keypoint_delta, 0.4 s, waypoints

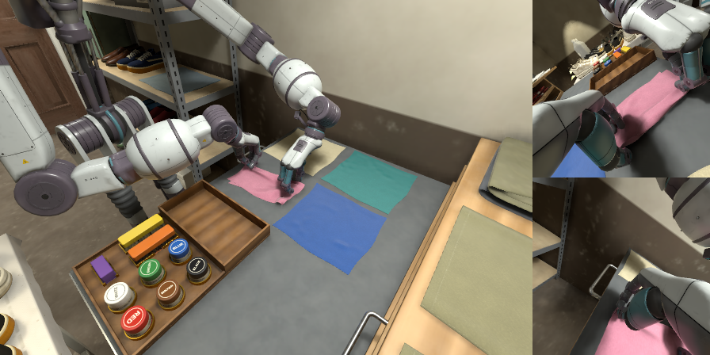R -82 578 769, -1 100 -1, 67 1 75, 0, tips 23 66 148, 30 81 153, 6 65 152. L 83 584 672, 1 100 -1, 66 0 75, 41, tips 21 -27 154, 30 -89 155, 6 -89 155. Base. Camera 606, -1 64 77, 100 2 0

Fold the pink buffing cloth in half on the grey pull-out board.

R500500500t500506497i500494498m500499499 L503503506492499488511499510t501490500i500503500m500508500 B500500500
